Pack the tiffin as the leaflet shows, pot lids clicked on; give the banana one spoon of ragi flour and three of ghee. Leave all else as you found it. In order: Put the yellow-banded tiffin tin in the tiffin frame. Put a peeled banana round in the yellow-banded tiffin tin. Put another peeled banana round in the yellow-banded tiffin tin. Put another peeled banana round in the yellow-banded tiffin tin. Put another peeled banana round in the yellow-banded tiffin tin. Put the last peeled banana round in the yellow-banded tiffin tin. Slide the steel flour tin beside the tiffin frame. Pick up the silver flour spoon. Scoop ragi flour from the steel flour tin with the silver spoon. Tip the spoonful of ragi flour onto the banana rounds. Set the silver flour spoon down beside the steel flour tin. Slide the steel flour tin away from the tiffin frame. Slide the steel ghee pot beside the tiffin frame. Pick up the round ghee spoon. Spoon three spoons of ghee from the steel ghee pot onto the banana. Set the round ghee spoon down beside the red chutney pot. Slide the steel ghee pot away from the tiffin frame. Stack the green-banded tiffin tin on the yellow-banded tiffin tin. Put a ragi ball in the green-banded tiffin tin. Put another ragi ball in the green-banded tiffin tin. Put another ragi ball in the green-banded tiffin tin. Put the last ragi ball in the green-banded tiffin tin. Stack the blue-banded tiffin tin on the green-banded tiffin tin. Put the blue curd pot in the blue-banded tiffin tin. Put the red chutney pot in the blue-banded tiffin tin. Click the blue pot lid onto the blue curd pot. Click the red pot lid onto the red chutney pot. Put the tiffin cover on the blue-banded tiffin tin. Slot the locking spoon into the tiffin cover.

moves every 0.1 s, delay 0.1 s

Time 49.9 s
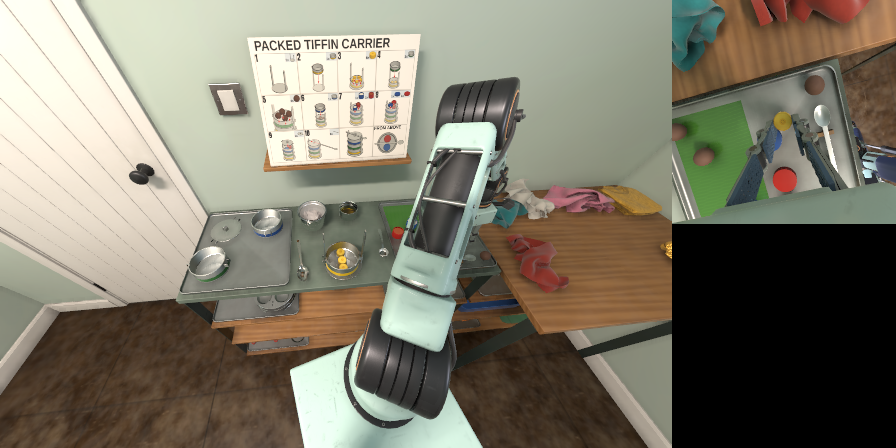C548 R617661377521598503509501400028e552538334 E480548

R448492497
R448493498e469483492
R448493498e469484491
R449492498e468486490
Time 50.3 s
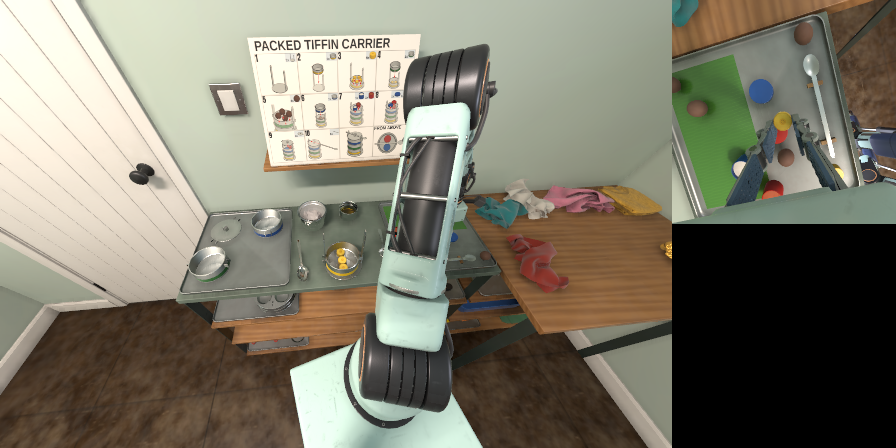C548 R593658376521598503509501400028e537529331 E480548

R448492498e468488489
R448493498e469489489
R448493498e469490488
R448492498e470492486
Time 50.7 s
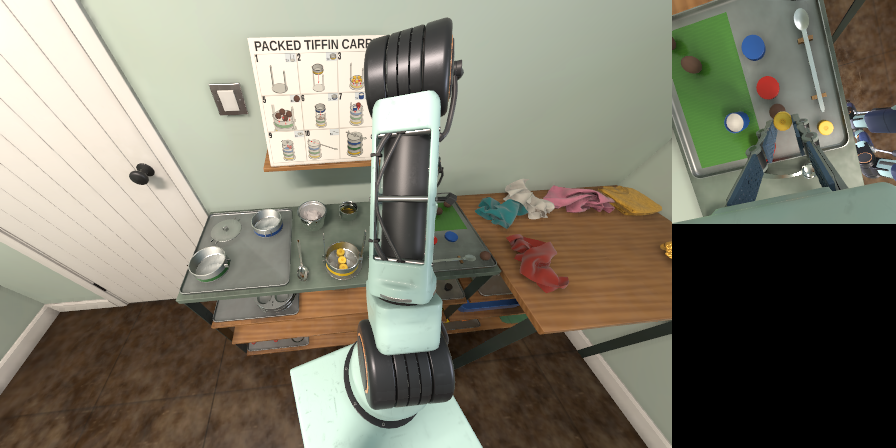C548 R571655375521598502509501400028e523523326 E480548

R448492498e471492485
R447492498e472493485
R447493498e474494485
R448493497e476496485
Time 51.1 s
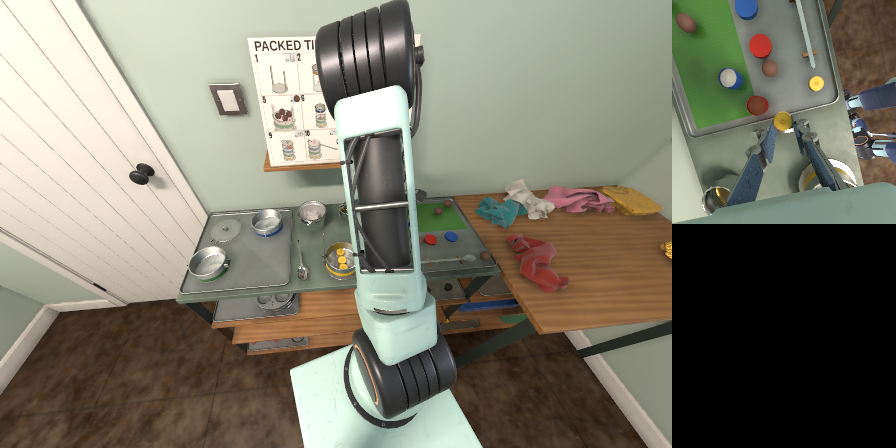C548 R548651374521598502509500400028e509519319 E480548

R448493497500500500500e478496484
R449493495
R448495490
R453498484
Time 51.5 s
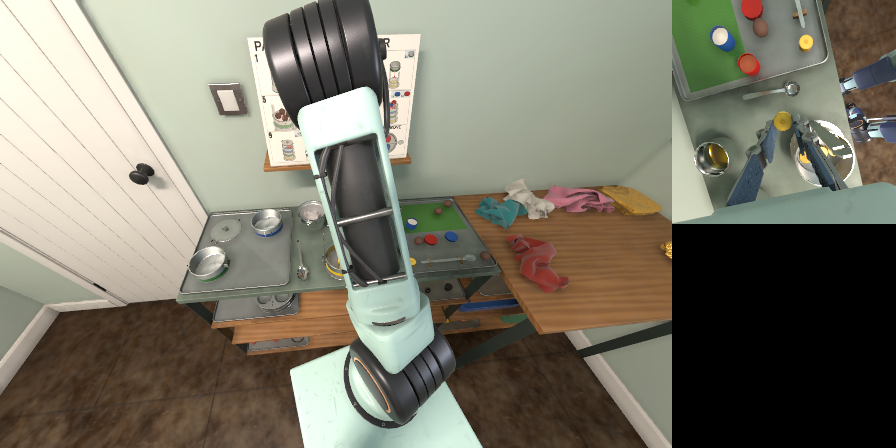C548 R526648372521598502509500400028e499517312 E480548

R468503472
R485509464
R496512470
R500512482
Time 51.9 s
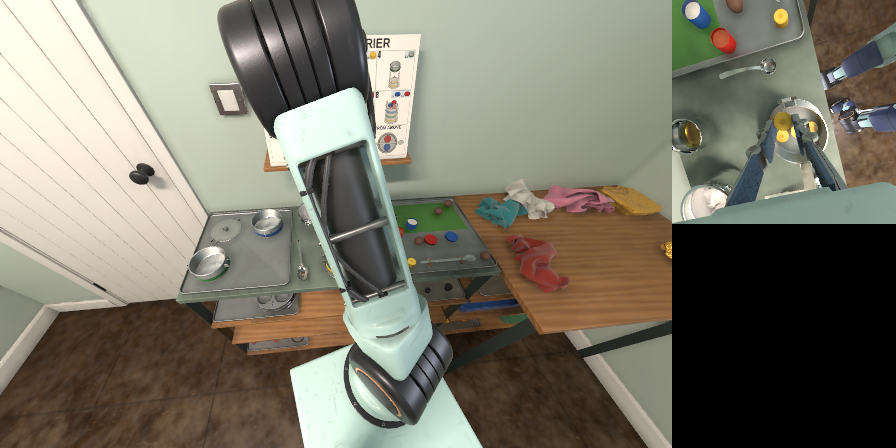C548 R514651360521598503509501400028e494515304 E480548

R501508492
hold
R500500500
hold
hold
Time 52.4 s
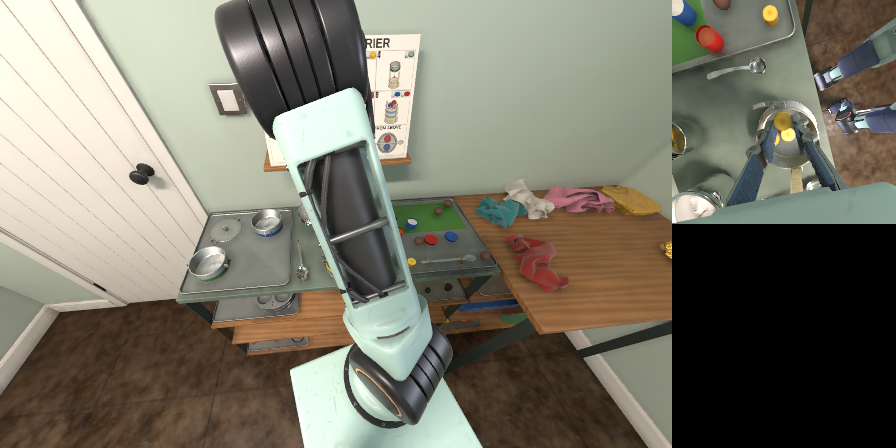C548 R514653357521598502509500400028e494515303 E480548

R499509501
R498518502
R498524502
R499526501
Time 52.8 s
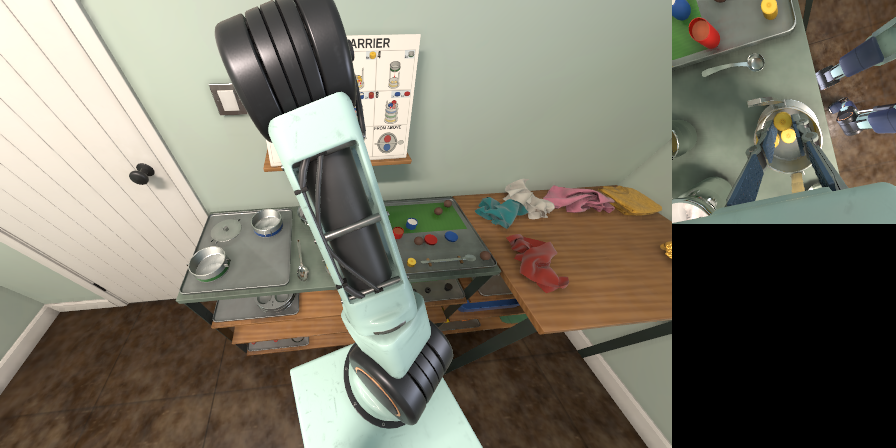C548 R513658357521598502509500400028e492517306 E480548

R500521500
R500514499500500501514
R500507499500500501506
hold
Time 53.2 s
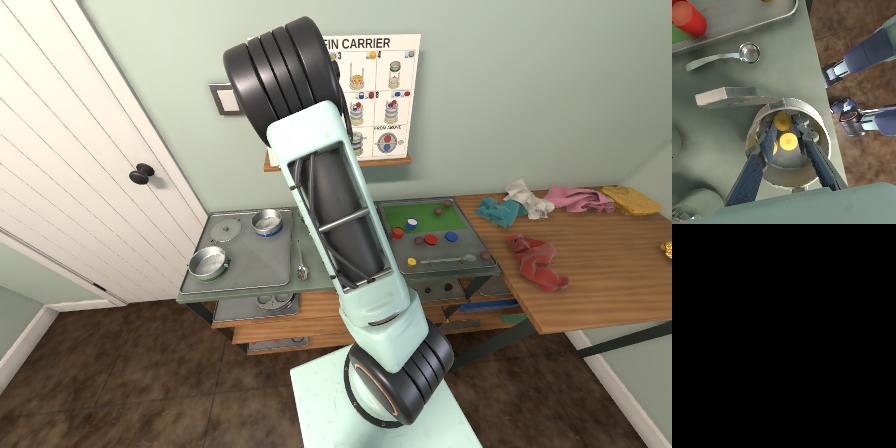C548 R513666357521598502509500400033e489522313 E480548

hold
R500499500
R500490500
R501479499
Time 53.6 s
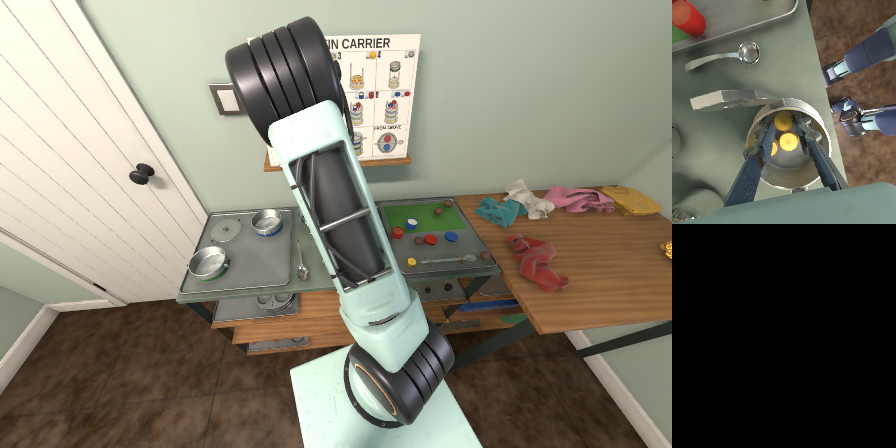C548 R513666357520598502509500400034e489522313 E480548

R502467494
R505463486500500502500
R514476472499500505500
R525492462498500509504
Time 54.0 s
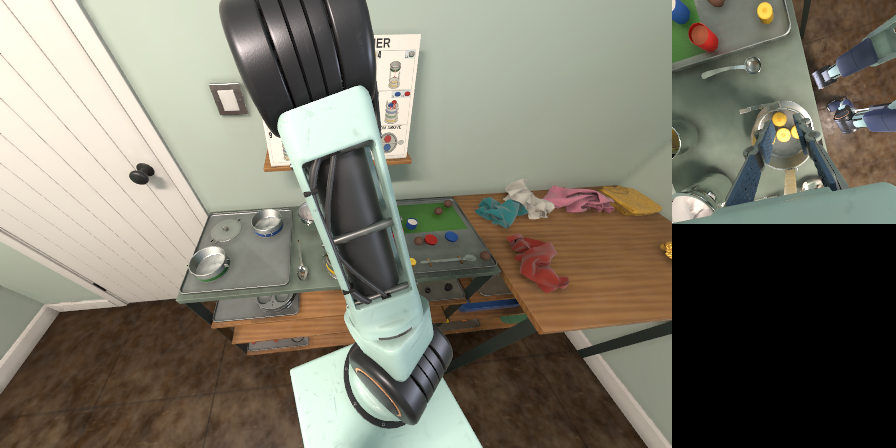C548 R515652353518598502510501400034e495514302 E480548

R537500471498500511500
R547501486498500511506
R552501501498501511500
R552501511499501510500
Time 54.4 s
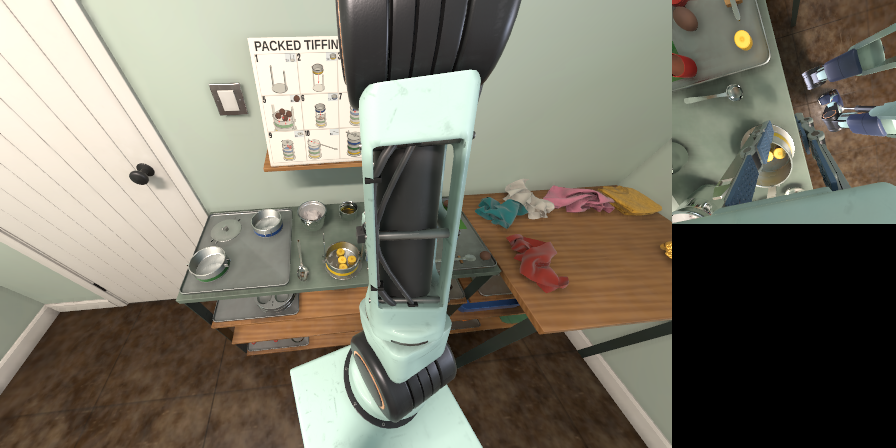C548 R534652343500600500509500400040e517508300 E480548

R553501517499501510500
R552501518499501509500
R550501519499501508500
R545502518500500507500
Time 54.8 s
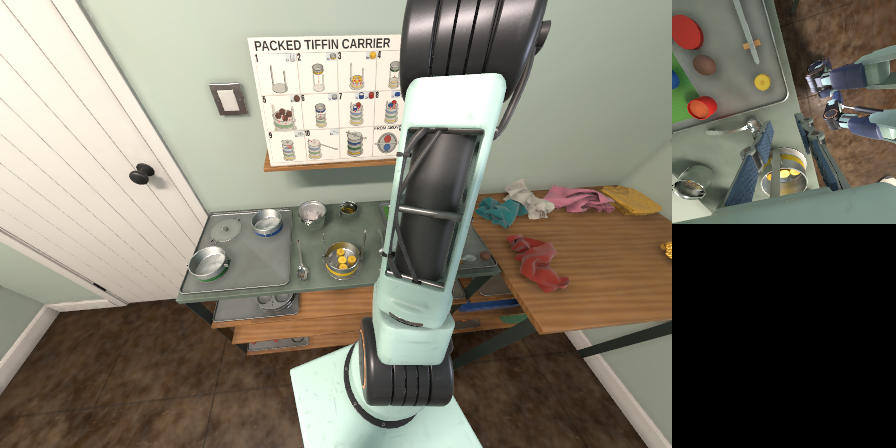C548 R554652350487599499507500400040e527512309 E480548

R534504515500500505500
R521506510500501503500
R509505505
R503502501500500500500
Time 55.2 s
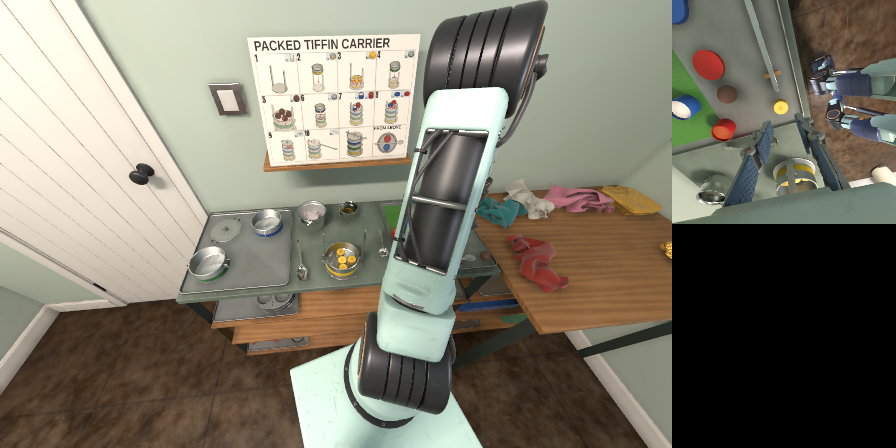C548 R567654356479598498507500400040e538519319 E480548

R500500500
hold
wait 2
R500508500
R501517500
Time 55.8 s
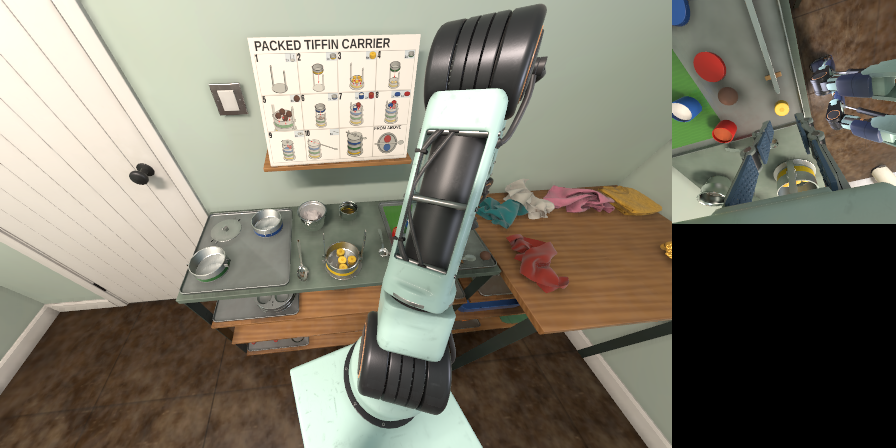C548 R567654356479598498507500400040e538520320 E480548

R502525500
R502527500
R500523500
R500515500501500500500
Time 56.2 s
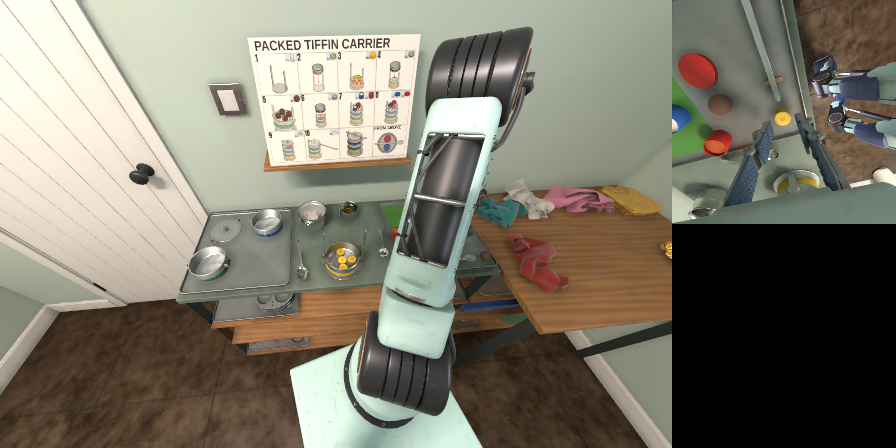C548 R568664356479598498507499400040e542525325 E480548

R500508500
hold
hold
R500501500500500500490
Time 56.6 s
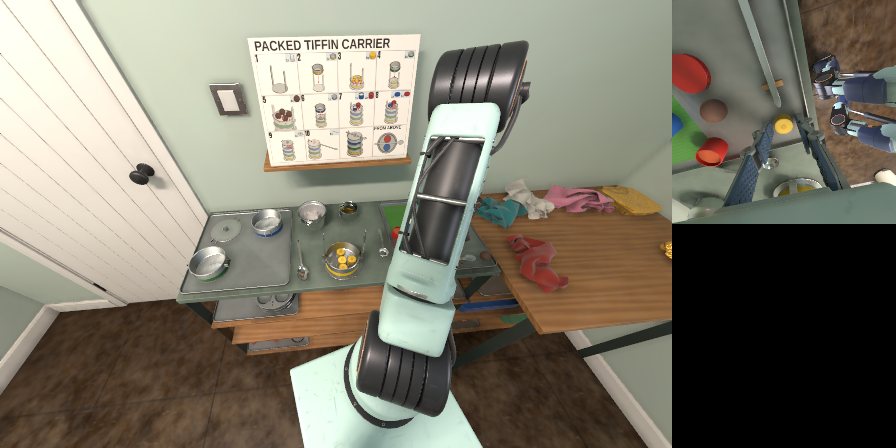C548 R568668356479598499507500400040e544527327 E480548

R500501500500500500490
R500501500500500500490
R500501500500500500491
R499499500
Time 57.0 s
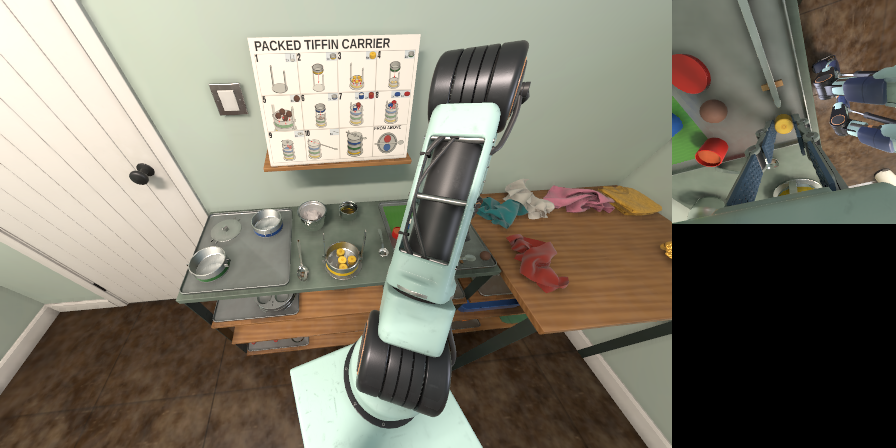C548 R568668356479598499507500400029e544527327 E480548

R495490499
R488480497
R473478492500500500496
R459481487
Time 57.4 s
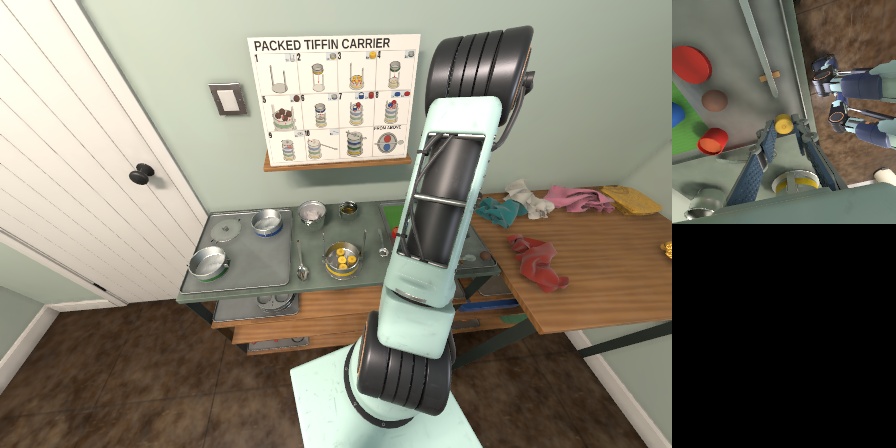C548 R564662355479598499507500400028e541524324 E480548

R452482485
R450482485
R451482485
R452483486499499501500
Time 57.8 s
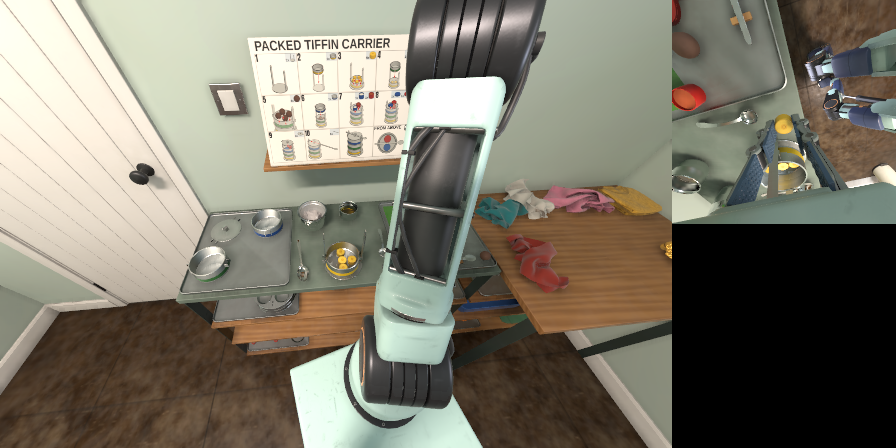C548 R543655348480598499507501400028e530514312 E480548

R451482486
R451483486
R451484487
R449485491500499501500
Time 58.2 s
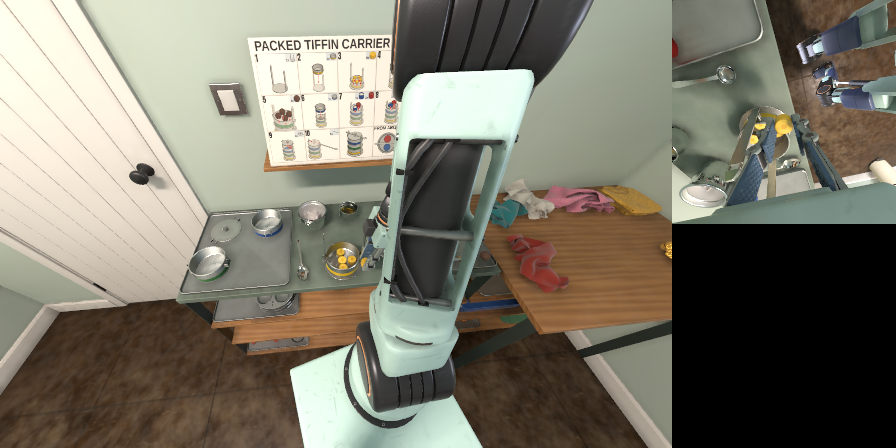C548 R522647342480598499508500400028e522507298 E480548

R450491501
R454499513
R469511528
R486520536
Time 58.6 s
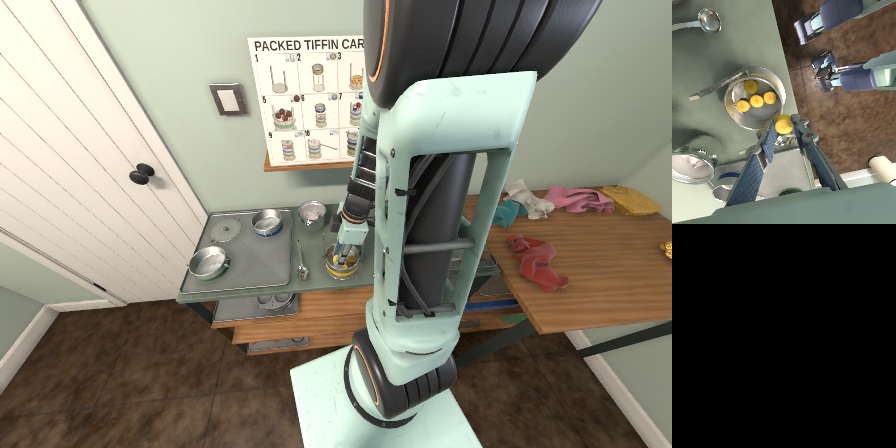C548 R502645345480598498509500400028e517506292 E480548

R496521531500500501500
R499517519
R500510509
hold
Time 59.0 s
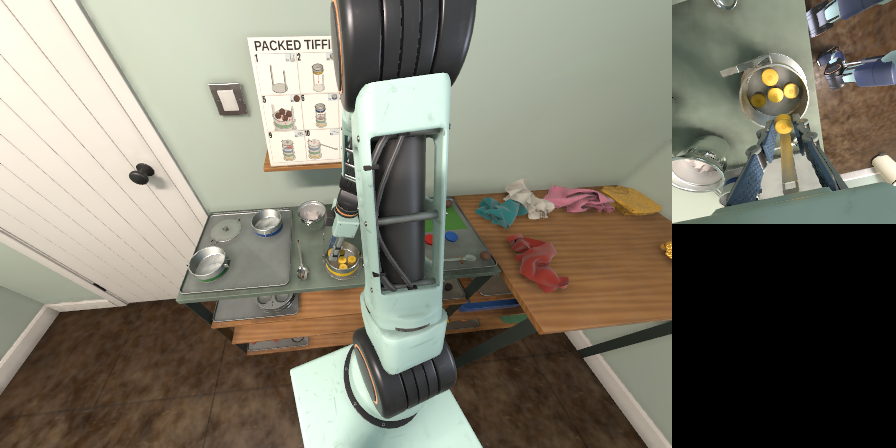C548 R500653355479598497509499400028e512512307 E480548

hold
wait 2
R501500500
hold
R501500500
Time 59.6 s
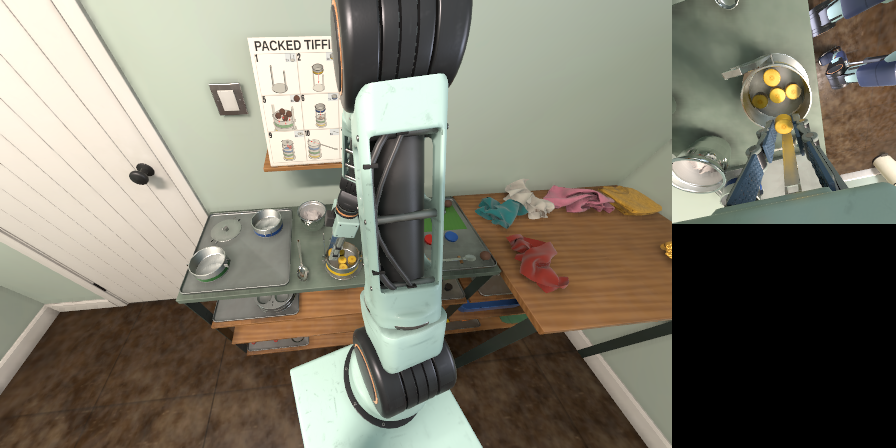C548 R500653356479598498509500400028e512512308 E480548

hold
hold
R500509501
R499518501
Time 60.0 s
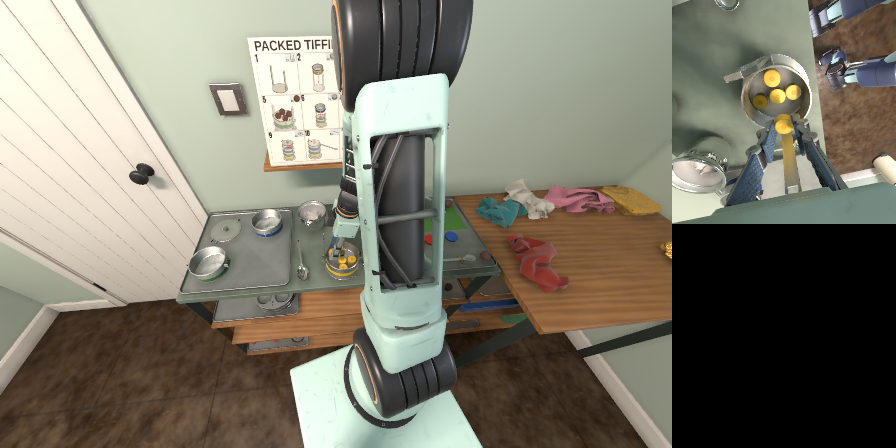C548 R500653356479598498509500400028e512512308 E480548

R499524501
R500525500
R500521500
R500515500501500500515
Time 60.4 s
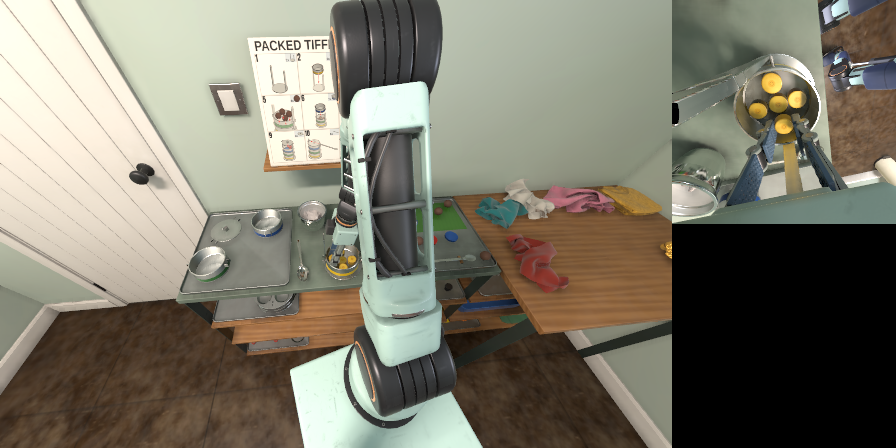C548 R500664356480598498509499400028e512517316 E480548

R500507500501500500506
hold
R500500500
hold
hold
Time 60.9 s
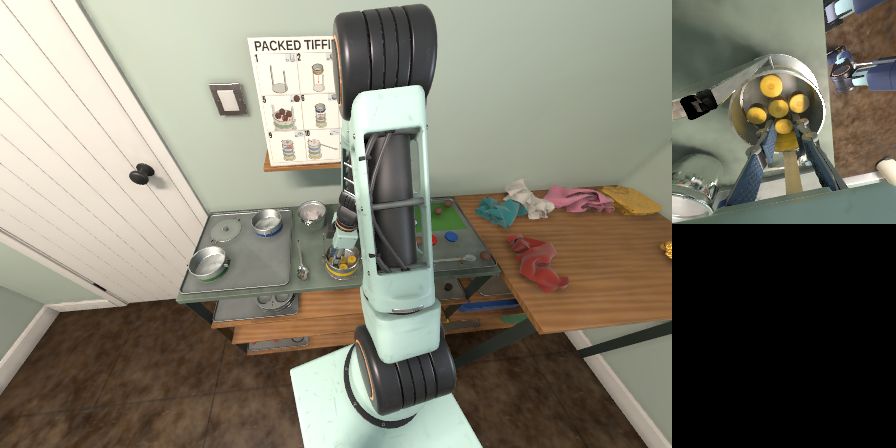C548 R500666356480598498509500400028e512519319 E480548

hold
hold
R500498500
R500489500
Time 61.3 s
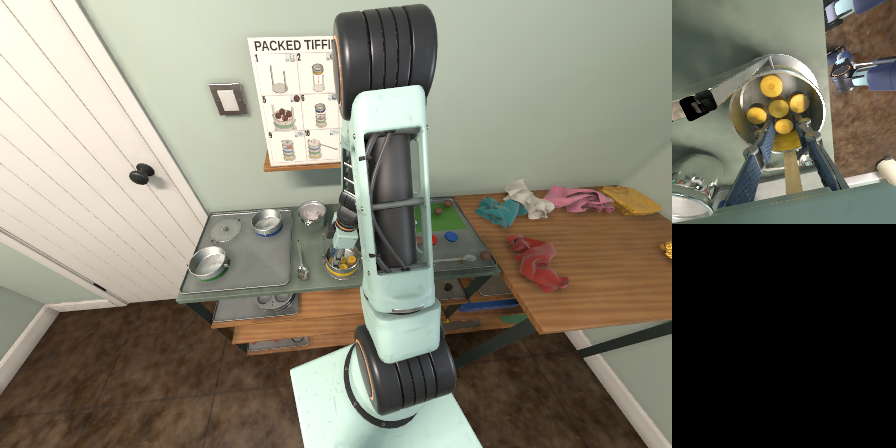C548 R500666356480598498509500400034e512519319 E480548

R500478500500499500503
R500467502500498499500
R499462507500496498516
R497471516501491495500
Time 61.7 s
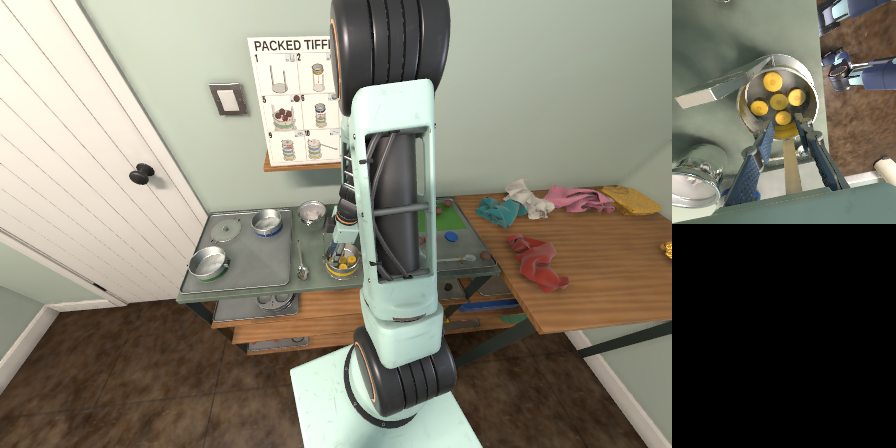C548 R500658356480598498510500401037e511515312 E480548

R496484524503487491521
R494493526504484490500
R493495523505484491518
R492496522506484491500
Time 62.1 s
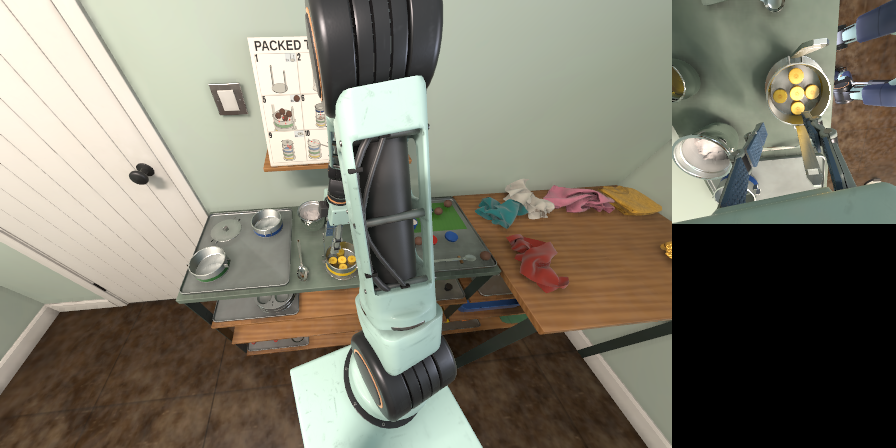C548 R498649365491600499528502404064e507513308 E480548

R491497520507484491516
R490497520507484492500
R489496519508484492515
R489497518508485492500
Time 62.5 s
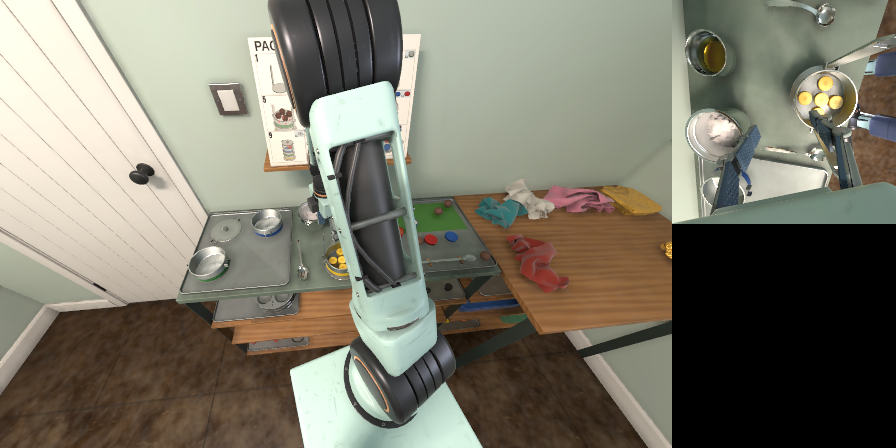C548 R494647374503600508551505414086e500515308 E480548

R488498518508485493514
R488498517508484493500
R489498516508484492513
R488498516508485492500
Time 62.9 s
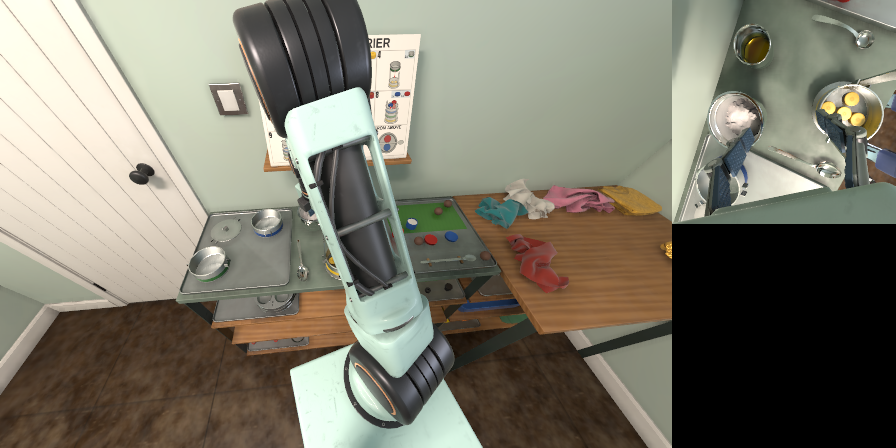C548 R489646382510597521571508430106e494516307 E480548

R487498517508485493513
R487498517508484493500
R488498516508484493512
R487499515508484493500
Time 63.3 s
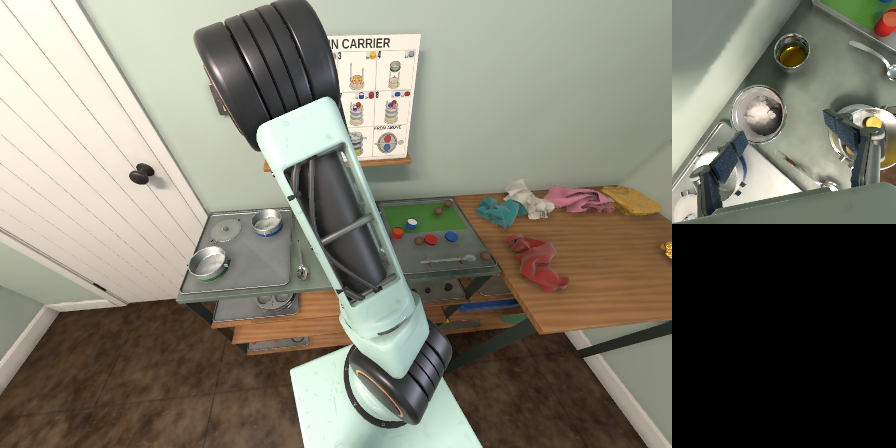C548 R484645390514593535586506450124e487519305 E480548

R487499514508485494509
R489499512507488495500
R492499509506491496500
R496499505504494497500
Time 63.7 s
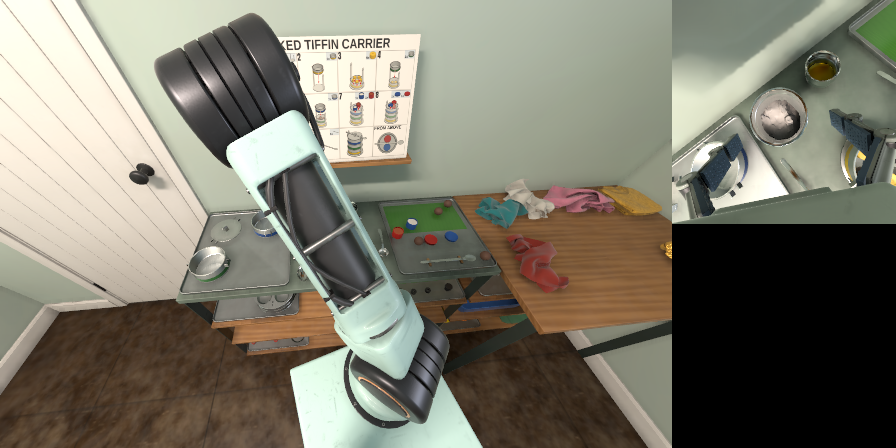C548 R479645396514587548595502470138e480521303 E480548

R499500502
hold
R500500500
hold
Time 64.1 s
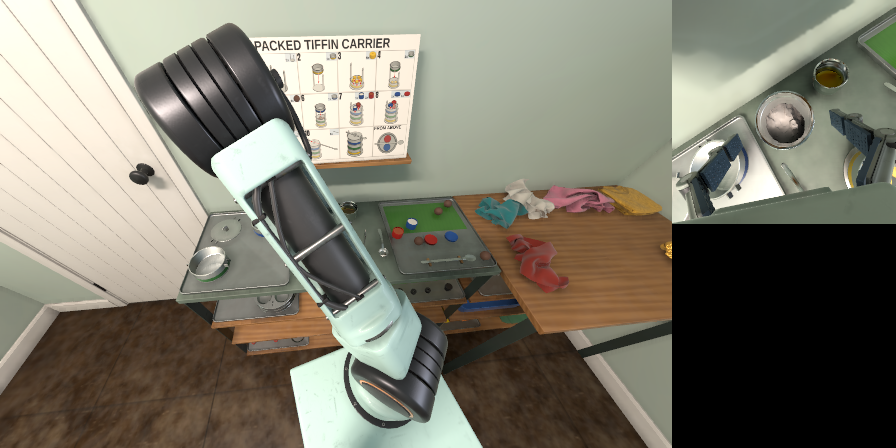C548 R478645397513585552597500475138e477522301 E480548

hold
R501507505
R502515510
R503520513
R503520513
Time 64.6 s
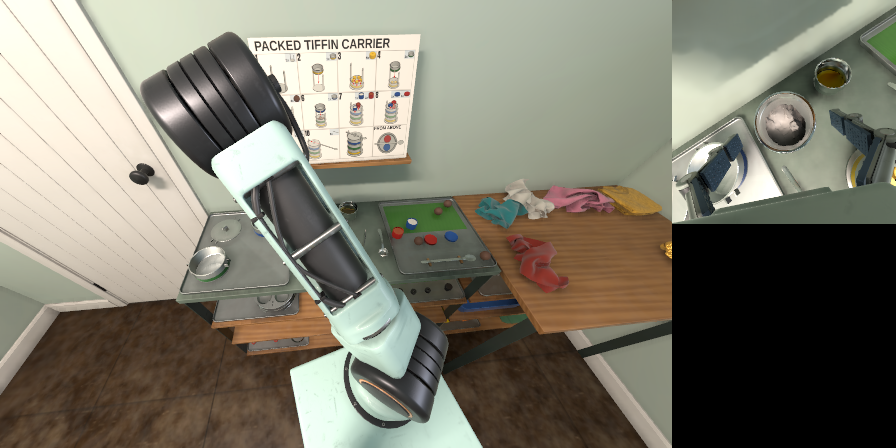C548 R478648399513585552597500475138e476524304 E480548

R503517510
R502513508
R501507504
hold
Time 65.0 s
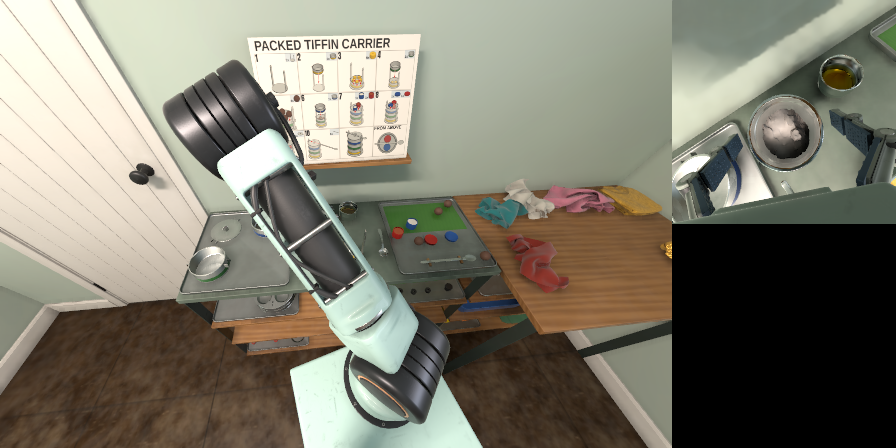C548 R480655404514585551597500475138e474530310 E480548

R500500500
R500500500500500500468
hold
hold
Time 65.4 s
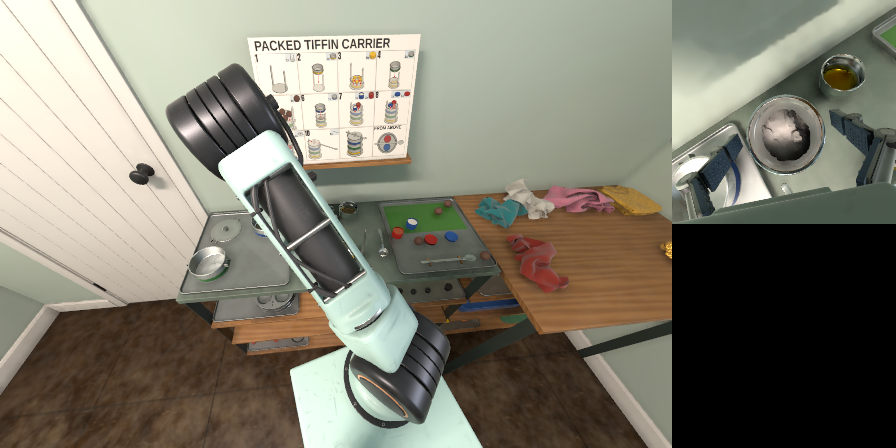C548 R480656404513585552597500475137e473531311 E480548

hold
hold
hold
R501499499
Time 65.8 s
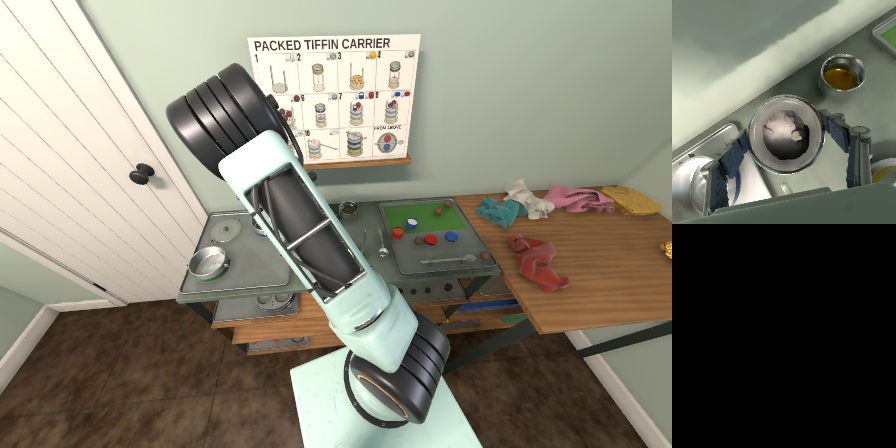C548 R480656404513585552597500475111e473531311 E480548

R504496496500500500492
R508492491
R513493485
R517496481
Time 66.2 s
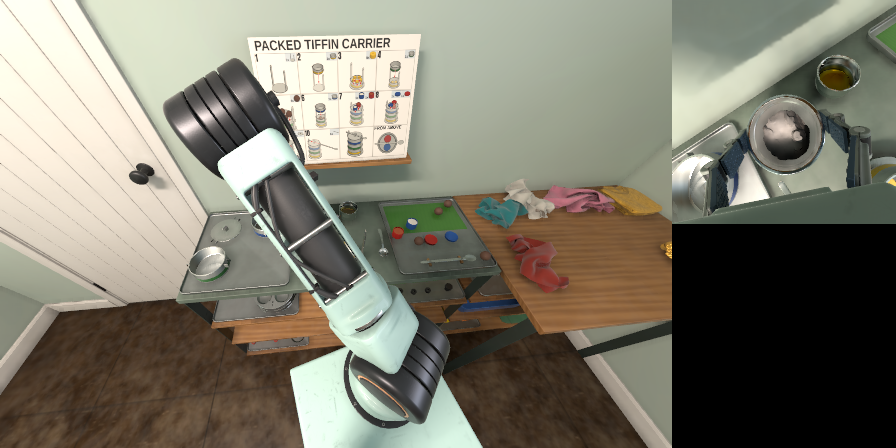C548 R482654401513585552597500475111e475528308 E480548

R519499479
R520500478
R519499479
R518500480
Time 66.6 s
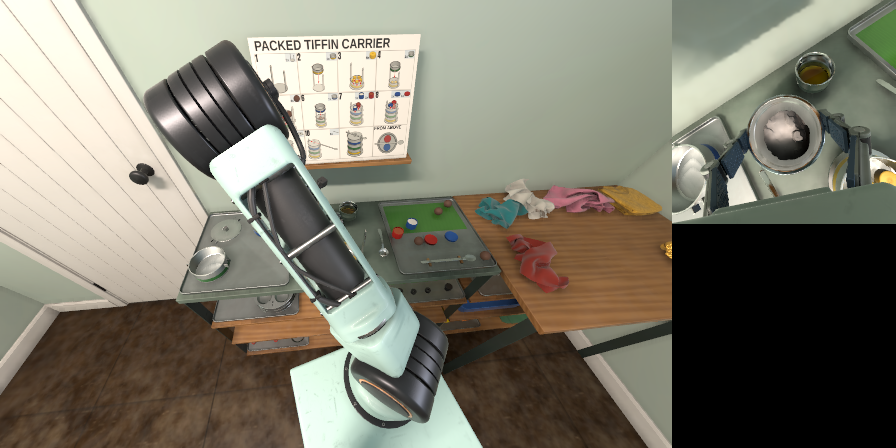C548 R489654393513584552597500475111e475525304 E480548

R513505485
R508508491
R503506496
R501501499
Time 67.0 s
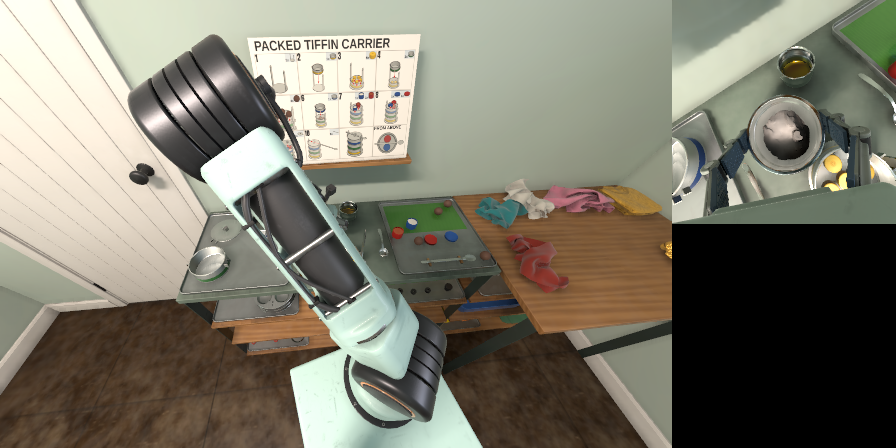C548 R495655387513585552597500475111e474524301 E480548

hold
hold
hold
hold
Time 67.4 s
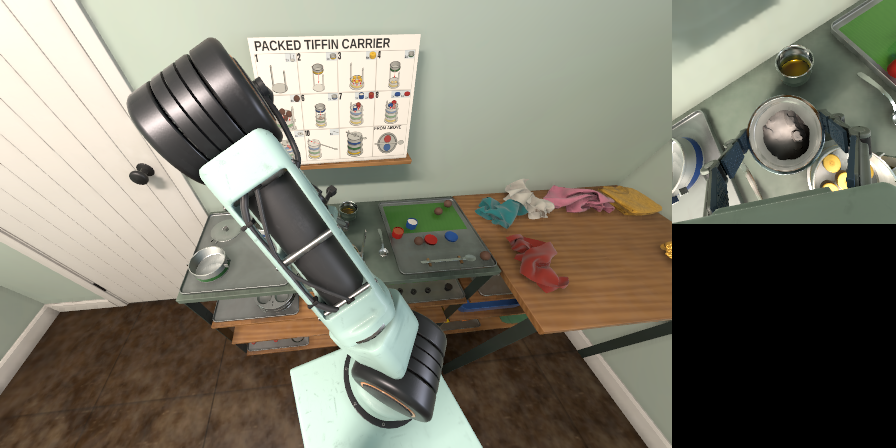C548 R495656386513585552597500475111e474525302 E480548

hold
hold
R500500500500500500520
hold
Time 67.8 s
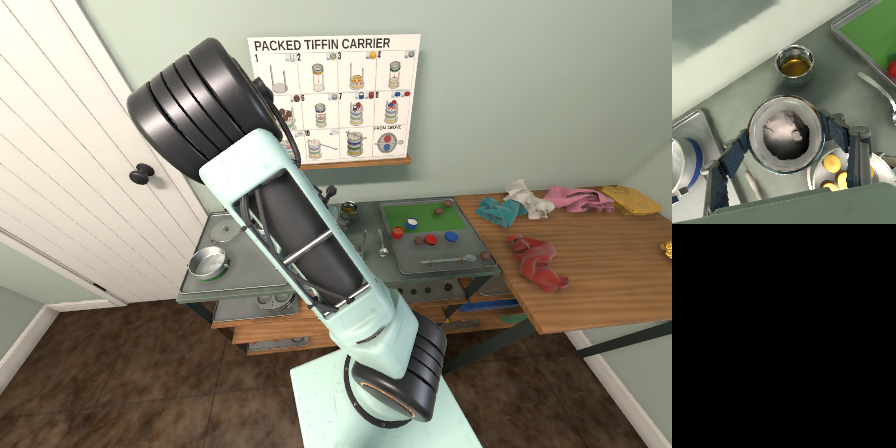C548 R495656386513585552597500475111e474525302 E480548

hold
hold
hold
hold
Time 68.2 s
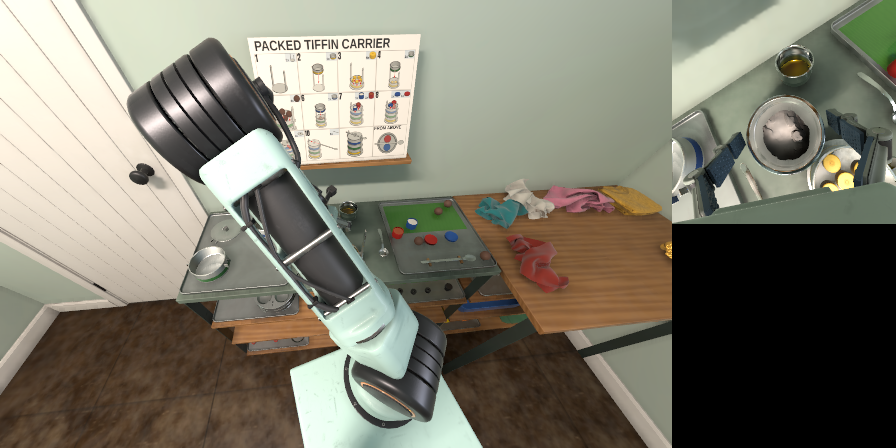C548 R495656386513585552597500475131e474525302 E480548

R499495497
R498486492
R496473489499500500493
R493462489497498500500
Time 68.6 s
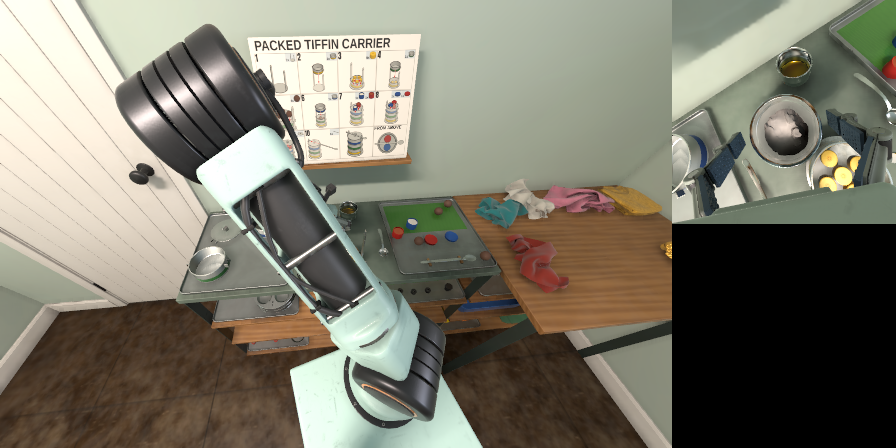C548 R495652384513585551597500475131e476522299 E480548

R487468489493496501470
R479486488488493501500
R474500487484491501460
R471506485483490501469
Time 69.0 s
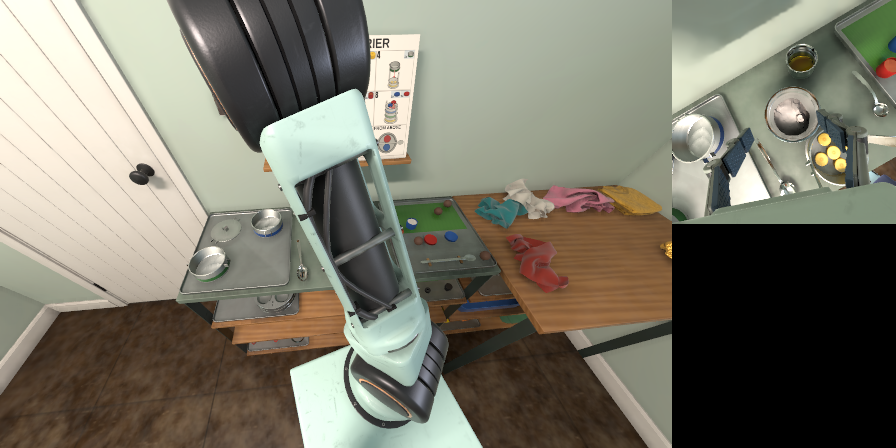C548 R488642379509591541599498483100e492512294 E480548

R471508484483489502462
R472511485483489502500
R475514487483490502476
R478518488483490502500
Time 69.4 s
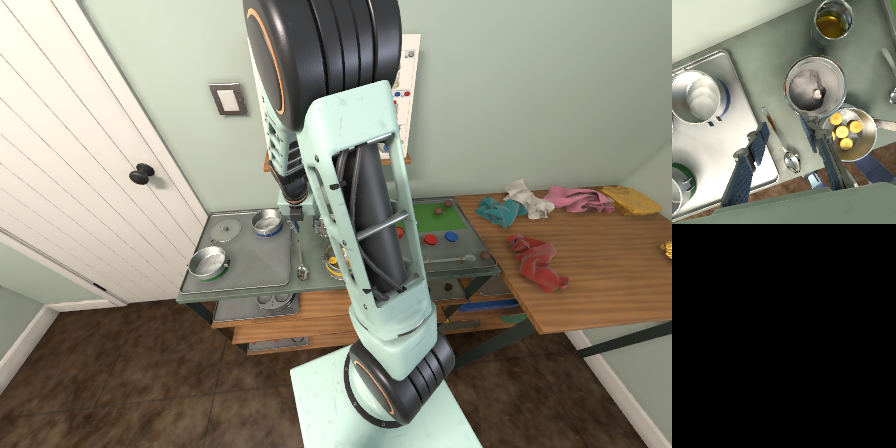C548 R476645373503598519600497499053e498513303 E480548

R483523490484489501483
R488529493484489500500
R493529495486491500500
R497526498489493500500
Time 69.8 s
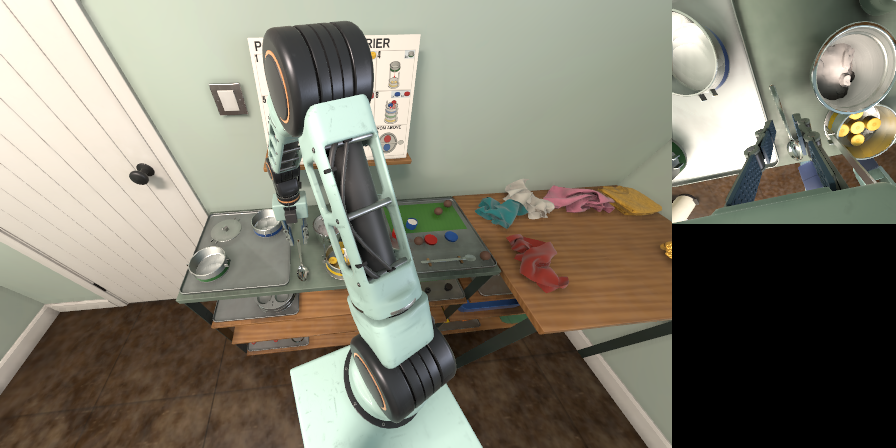C548 R469657368502600492599499517032e496524320 E480548

R499517499493496500500
R500508499
hold
hold
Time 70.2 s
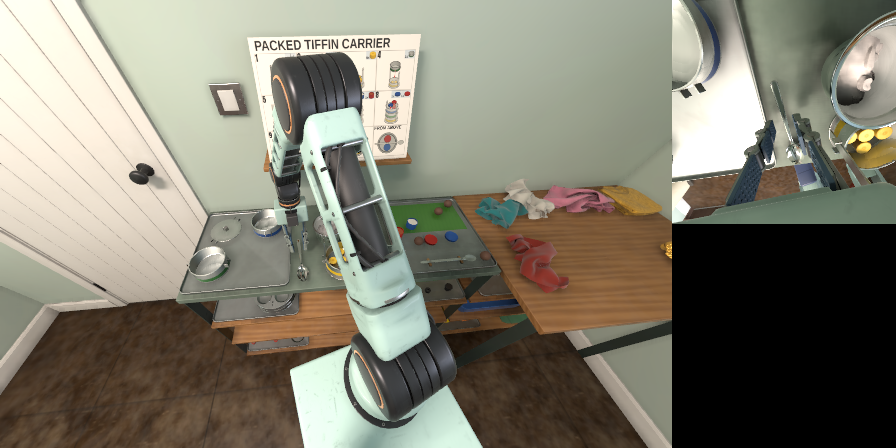C548 R469662368503599486598500520032e495529325 E480548

hold
hold
R500505499500499500495
R501511499500498500491
R501514499
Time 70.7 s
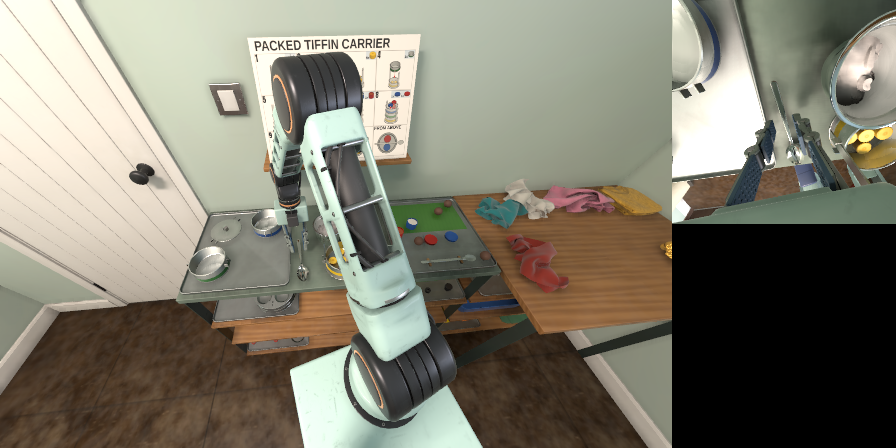C548 R469663368502599486598500521030e495529326 E480548

R501514499500499500500
R500512499
R500509500
R500505500
